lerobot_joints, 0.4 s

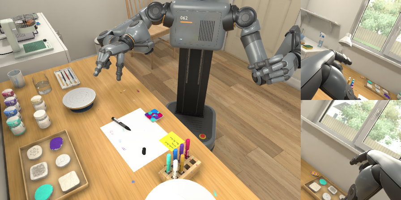R joints 35 61 -30 124 3 -89 78, 625 -279 279, 57 -20 -80, 68 -43 60, 71, tips 17 -13 122, 29 105 124, 6 44 75, -13 40 67. L joints 23 26 22 121 76 -77 42, 571 217 317, 11 -92 -38, -97 -1 -25, 71, tips 17 13 122, 29 -105 124, 6 -44 75, -13 -40 67. Torso joints 525. Camera 1234 49 708, -74 -21 -64, -24 97 -3
{"right_j1.pos": 35.5, "right_j2.pos": 60.5, "right_j3.pos": -30.0, "right_j4.pos": 124.5, "right_j5.pos": 2.6, "right_j6.pos": -88.8, "right_j7.pos": 78.5, "right_grip.pos": 74, "right_thumb_x.pos": 16.9, "right_thumb_y.pos": -13.0, "right_thumb_z.pos": 121.9, "right_index_x.pos": 29.0, "right_index_y.pos": 104.9, "right_index_z.pos": 123.5, "right_middle_x.pos": 5.6, "right_middle_y.pos": 44.1, "right_middle_z.pos": 75.2, "right_ring_x.pos": -13.1, "right_ring_y.pos": 40.0, "right_ring_z.pos": 66.7, "left_j1.pos": 22.8, "left_j2.pos": 26.1, "left_j3.pos": 21.8, "left_j4.pos": 120.9, "left_j5.pos": 76.1, "left_j6.pos": -76.9, "left_j7.pos": 42.2, "left_grip.pos": 74, "left_thumb_x.pos": 16.8, "left_thumb_y.pos": 13.0, "left_thumb_z.pos": 121.8, "left_index_x.pos": 29.0, "left_index_y.pos": -104.9, "left_index_z.pos": 123.5, "left_middle_x.pos": 5.6, "left_middle_y.pos": -44.1, "left_middle_z.pos": 75.3, "left_ring_x.pos": -13.1, "left_ring_y.pos": -40.2, "left_ring_z.pos": 67.3, "t1.pos": 525.3}

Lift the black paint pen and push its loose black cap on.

{"right_j1.pos": 43.5, "right_j2.pos": 65.7, "right_j3.pos": -38.2, "right_j4.pos": 121.6, "right_j5.pos": 25.5, "right_j6.pos": -95.2, "right_j7.pos": 88.8, "right_grip.pos": 74, "right_thumb_x.pos": 16.8, "right_thumb_y.pos": -12.7, "right_thumb_z.pos": 121.9, "right_index_x.pos": 29.1, "right_index_y.pos": 104.9, "right_index_z.pos": 123.5, "right_middle_x.pos": 5.6, "right_middle_y.pos": 44.1, "right_middle_z.pos": 75.1, "right_ring_x.pos": -12.9, "right_ring_y.pos": 39.9, "right_ring_z.pos": 66.4, "left_j1.pos": 22.7, "left_j2.pos": 26.1, "left_j3.pos": 21.8, "left_j4.pos": 120.9, "left_j5.pos": 76.1, "left_j6.pos": -76.9, "left_j7.pos": 42.1, "left_grip.pos": 74, "left_thumb_x.pos": 16.8, "left_thumb_y.pos": 12.6, "left_thumb_z.pos": 122.0, "left_index_x.pos": 29.1, "left_index_y.pos": -104.9, "left_index_z.pos": 123.5, "left_middle_x.pos": 5.6, "left_middle_y.pos": -44.0, "left_middle_z.pos": 75.1, "left_ring_x.pos": -12.9, "left_ring_y.pos": -40.2, "left_ring_z.pos": 67.2, "t1.pos": 525.8}
